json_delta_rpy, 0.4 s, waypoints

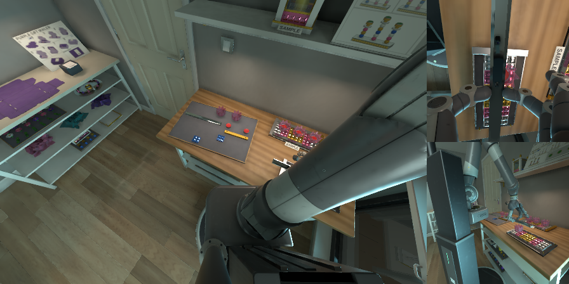R 260 -287 133, 15 -7 -99, 88 -45 17, 18, tips 0 -23 158, 30 96 176, 0 18 160, -30 106 172. Camera 9 157 825, 53 0 -85, 1 -100 0

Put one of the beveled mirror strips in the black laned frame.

{"arm": {"position": {"x": -68.5, "y": -58.0, "z": -36.4}, "rotation": {"roll": -0.7, "pitch": -0.3, "yaw": -0.4}, "grip": 0.02, "thumb": {"thumb_x": 0.0, "thumb_y": 8.0, "thumb_z": -4.1}, "index": {"index_x": 0.0, "index_y": 0.3, "index_z": -0.2}, "middle": {"middle_x": 0.0, "middle_y": -11.9, "middle_z": -6.1}, "ring": {"ring_x": 0.0, "ring_y": 2.5, "ring_z": -1.7}}}
